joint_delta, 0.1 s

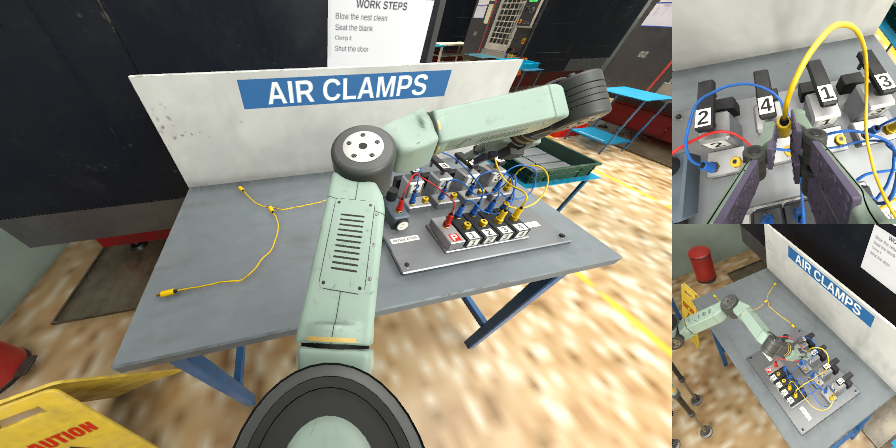R joints 6 111 84 78 114 94 -76, 780 -422 204, 69 0 -72, -6 -100 -5, 12. Torso joints 608. Base. Head -4 44. Camera 239 -6 491, 72 -5 -69, -7 -100 0

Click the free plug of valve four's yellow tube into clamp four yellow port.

R485472517547544476434488 T501 B500500500
